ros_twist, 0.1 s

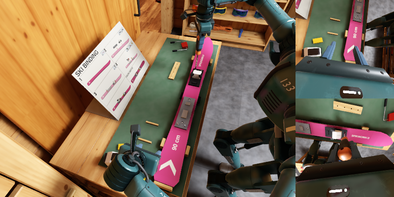R 415 -243 214, 0 0 -100, 38 -93 0, 33. L 462 316 168, -2 -62 -79, -100 4 0, 56. Base. Camera 338 536 745, 28 -57 -77, -93 -36 -7

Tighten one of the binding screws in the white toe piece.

right_twist: {linear: {x: 0.004, y: 0.006, z: -0.001}, angular: {x: -0.01, y: -0.02, z: -1.99}}
right_gripper: {position: 0.000}
left_twist: {linear: {x: 0.000, y: 0.000, z: 0.000}, angular: {x: 0.00, y: 0.00, z: 0.00}}
left_gripper: {position: 0.056}
cmd_vel: {linear: {x: 0.000, y: 0.000}, angular: {z: 0.00}}
